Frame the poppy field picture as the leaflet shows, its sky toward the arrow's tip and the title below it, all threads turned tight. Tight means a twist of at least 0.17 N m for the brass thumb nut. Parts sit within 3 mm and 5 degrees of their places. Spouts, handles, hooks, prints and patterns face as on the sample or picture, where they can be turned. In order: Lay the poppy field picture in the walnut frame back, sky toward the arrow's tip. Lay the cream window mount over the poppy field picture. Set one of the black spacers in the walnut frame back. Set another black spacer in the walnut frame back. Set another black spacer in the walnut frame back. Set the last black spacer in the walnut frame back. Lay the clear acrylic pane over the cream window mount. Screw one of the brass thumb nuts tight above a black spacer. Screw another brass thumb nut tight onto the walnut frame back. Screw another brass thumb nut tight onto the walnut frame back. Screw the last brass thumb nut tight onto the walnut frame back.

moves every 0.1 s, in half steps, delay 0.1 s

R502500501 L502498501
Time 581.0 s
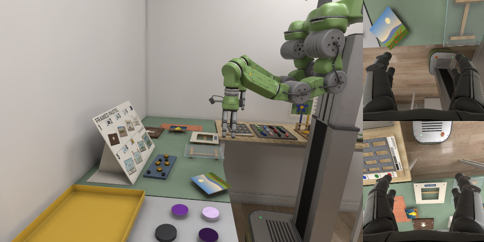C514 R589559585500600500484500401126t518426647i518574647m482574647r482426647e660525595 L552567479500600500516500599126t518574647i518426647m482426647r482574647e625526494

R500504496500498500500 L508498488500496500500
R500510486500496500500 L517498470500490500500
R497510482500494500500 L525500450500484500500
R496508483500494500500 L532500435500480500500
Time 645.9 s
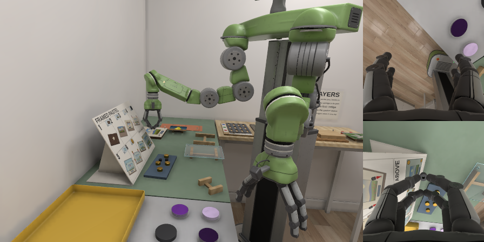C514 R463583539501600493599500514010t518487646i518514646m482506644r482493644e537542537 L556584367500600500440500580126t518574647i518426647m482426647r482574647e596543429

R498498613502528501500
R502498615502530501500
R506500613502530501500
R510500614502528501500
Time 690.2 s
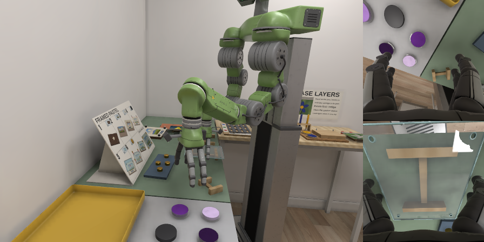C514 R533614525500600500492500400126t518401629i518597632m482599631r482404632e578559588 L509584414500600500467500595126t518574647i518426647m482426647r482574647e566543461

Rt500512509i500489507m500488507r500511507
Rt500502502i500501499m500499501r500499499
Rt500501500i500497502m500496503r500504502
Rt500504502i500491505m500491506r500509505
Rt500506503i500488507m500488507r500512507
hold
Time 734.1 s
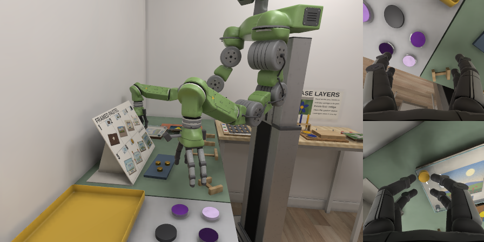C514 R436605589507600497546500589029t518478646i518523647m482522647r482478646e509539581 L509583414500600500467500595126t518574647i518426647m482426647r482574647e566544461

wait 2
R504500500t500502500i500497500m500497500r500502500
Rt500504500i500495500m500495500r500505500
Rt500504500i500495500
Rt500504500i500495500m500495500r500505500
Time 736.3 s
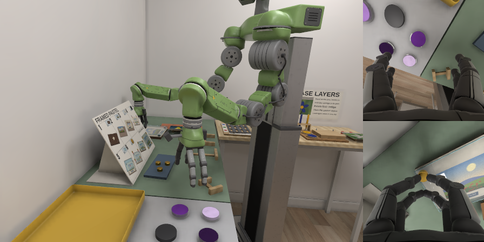C514 R436605589505600496561500579010t518488644i518514645m482505642r482495642e509540581 L510583414500600500467500595126t518574647i518426647m482426647r482574647e566544461

R488518492497620498500
R486518496497622498500
R484518499497622498500
R484518502498622499500
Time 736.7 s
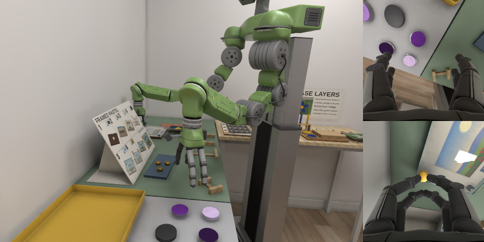C514 R433605587500600493600501510010t518489644i518514645m482505642r482495642e509543581 L509583414500600500467500595126t518574647i518426647m482426647r482574647e566544461

R486518507497622501500
R488518511497624501500
R489518514497624501500
R492518516498622499500
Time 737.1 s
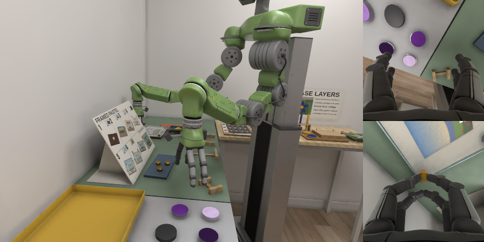C514 R430605588495600495572501430010t518489644i518514645m482505642r482495642e509545581 L510583414500600500467500595126t518574647i518426647m482426647r482574647e566544461

R495518518500622500500
R500518519499622502500
R504518519499624502500
R509518520499624502500
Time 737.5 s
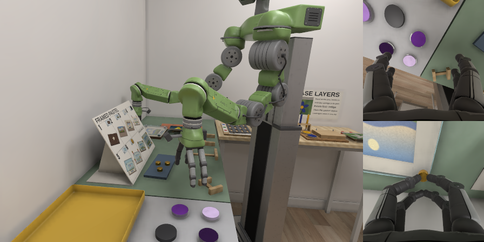C514 R429605592493600501494500400010t518489644i518514645m482505642r482495642e509546581 L509584414500600500467500595126t518574647i518426647m482426647r482574647e566544461

R512518518500624500500
R515518514500624500500
R517518514502624501500
R520518510503624499500
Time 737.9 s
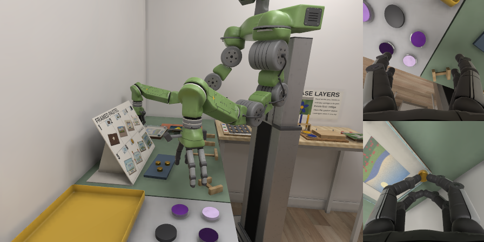C514 R430605595496600505420500441009t518488644i518514645m482505642r482495642e509547581 L509584414500600500467500595126t518574647i518426647m482426647r482574647e566544461

R520518506501614498500
R519518503501600498500
R515518503500570500500
R511518502503538499500
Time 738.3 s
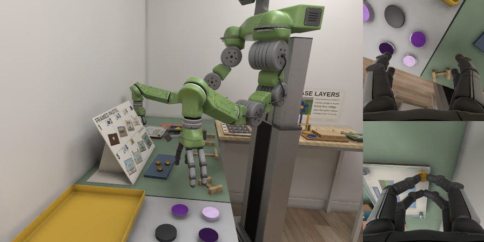C514 R433605595501600507401500516009t518488644i518513645m482505642r482495642e509547581 L509584414500600500467500595126t518574647i518426647m482426647r482574647e566544461

R508518503503516499500
hold
hold
hold
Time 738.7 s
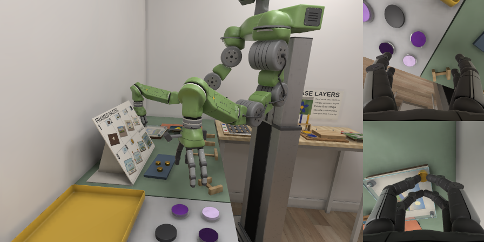C514 R434605595501600507405499532009t517488644i518514645m482505642r482495642e509548581 L509584414500600500467500595126t518574647i518426647m482426647r482574647e566544461

hold
hold
hold
hold
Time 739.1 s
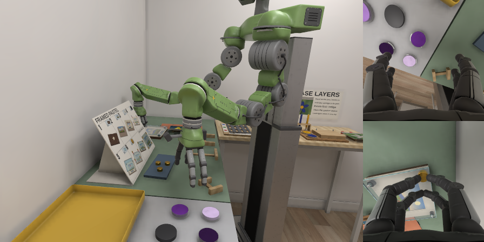C514 R434605595501600506405499532009t517488644i518513645m482505642r482495642e509548581 L509584414500600500467500595126t518574647i518426647m482426647r482574647e566544461

hold
hold
hold
hold
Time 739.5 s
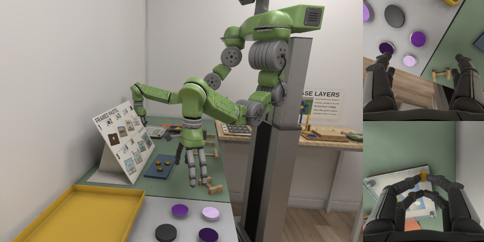C514 R434605595501600506405499532009t517488644i518513645m482505642r482495642e509548581 L509584414500600500467500595126t518574647i518426647m482426647r482574647e566544461

hold
hold
hold
hold
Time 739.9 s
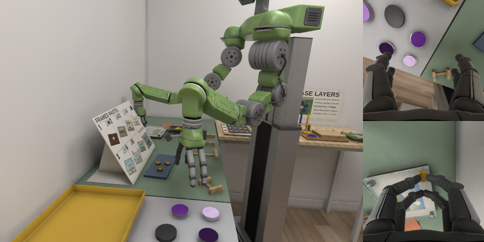C514 R434605595501600506405499532009t517488644i518513645m482505642r482495642e509548581 L509584414500600500467500595126t518574647i518426647m482426647r482574647e566544461

R505512503i500467481
R507508504t501516492i500472485m500481489r500518490
R505504503t501504498i500488495m500497498r500502499
R505502503501502498500t501492502i500505501m500513504r500487504
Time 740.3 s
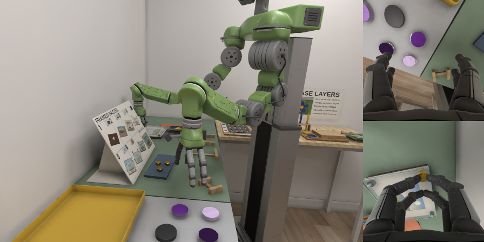C514 R434605595502600507405499532009t517488644i518514645m482505642r482495642e509548581 L509584414500600500467500595126t518574647i518426647m482426647r482574647e566544461

R506500502t501489502i500509501m500517504r500483504
Rt501488503i500511502
Rt500490502i500511502
Rt500498501i500505501
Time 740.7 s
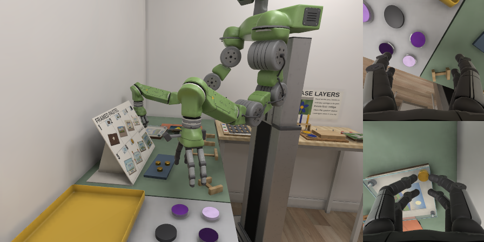C514 R435605596503600507406500533025t518479646i518520646m482519646r482481646e510548581 L509583414500600500467500595126t518574647i518426647m482426647r482574647e566544461

Rt500501500i500501500
R500500500i500498499
R500502500500496500500
R497500501500476500500i500498500
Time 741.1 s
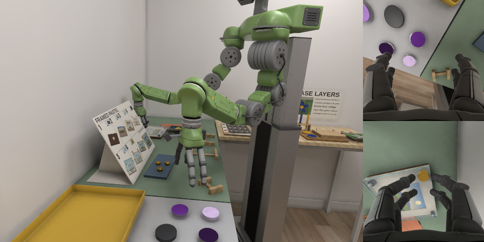C514 R434605596503600507406500533032t518477647i518524647m482522646r482478646e509548581 L509583414500600500467500595126t518574647i518426647m482426647r482574647e566544461

R494498501500452500500
R490498501500424500500
R488500500500404500500
R489500498500400500500
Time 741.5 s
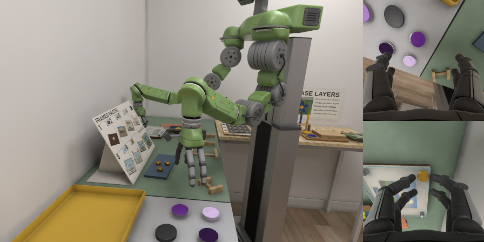C514 R433605596501600507400500502030t518477647i518523647m482522646r482478646e509547581 L509583414500600500467500595126t518574647i518426647m482426647r482574647e566544461

R491498496499412502500
R495498497499440502500
R499498497500468500500
R501500498500488500500
